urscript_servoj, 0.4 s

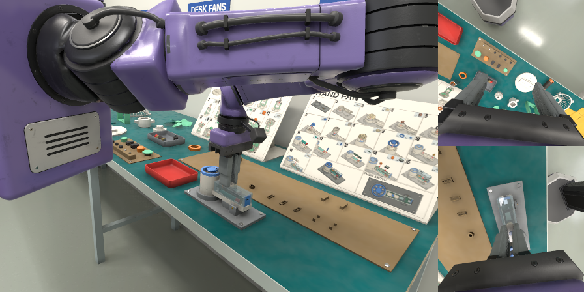R joints 137 78 31 136 61 89 139, 355 -284 70, 0 0 -100, -93 38 0, 13. L joints 151 40 39 89 -13 -109 63, 509 280 329, 0 0 -100, 0 100 0, 94. Torso joints 697. Base. Camera -196 -498 342, 87 38 -31, 42 -90 6
servoj([2.3941, 1.3613, 0.5397, 2.3720, 1.0600, 1.5578, 2.4345]) # right
rq_move(220) # right
servoj([2.6312, 0.6997, 0.6848, 1.5522, -0.2305, -1.8957, 1.1000]) # left
rq_move(0) # left
set_torso([0.697])
set_base([0.000, 0.000, 0.0000])

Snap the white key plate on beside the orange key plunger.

servoj([2.4010, 1.3657, 0.5407, 2.3740, 1.0623, 1.5680, 2.4280]) # right
rq_move(180) # right
servoj([2.6322, 0.7002, 0.6845, 1.5524, -0.2304, -1.8963, 1.0999]) # left
set_base([0.000, 0.000, -0.0002])
